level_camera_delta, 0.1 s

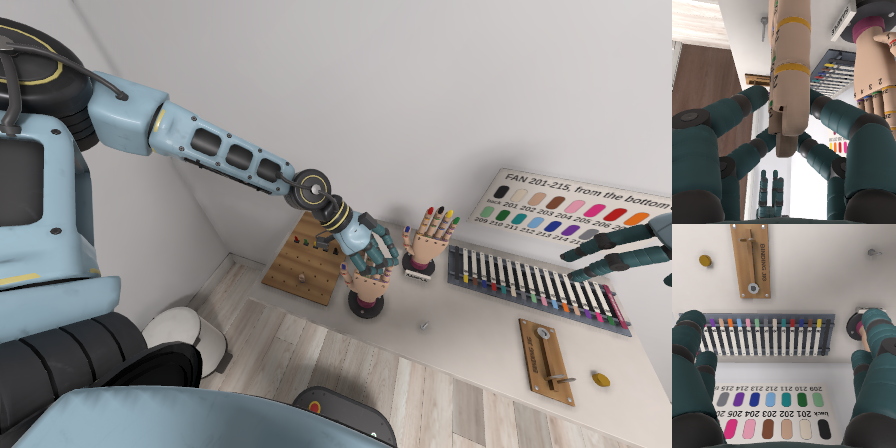R 430 300 160, 0 100 0, -94 0 33, 112, tips 19 -66 131, 19 66 131, -19 66 131, -19 -66 131. L 103 398 254, 70 70 -16, 19 4 98, 17, tips 18 14 130, 19 -19 131, -19 -9 130, -19 9 130. Base. Camera 616, 0 75 66, 100 0 0

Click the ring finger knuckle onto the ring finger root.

R500500500 L500500500500500500511t501506501i500496500m500491500r500510500 B500500500
